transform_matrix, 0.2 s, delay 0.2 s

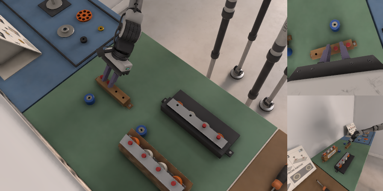R 829 -37 60, 57 8 -82, 17 -98 2, 28. Base. Camera 990 577 986, -23 -45 -86, -86 51 -4
matrix: 0.806 0.174 0.565 0.829 0.153 -0.985 0.085 -0.037 0.571 0.018 -0.820 0.060; gripper: 0.028
base: 0.000 0.000 0.000

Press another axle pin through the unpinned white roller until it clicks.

matrix: 0.806 0.174 0.565 0.828 0.153 -0.985 0.085 -0.037 0.571 0.018 -0.820 0.060; gripper: 0.000
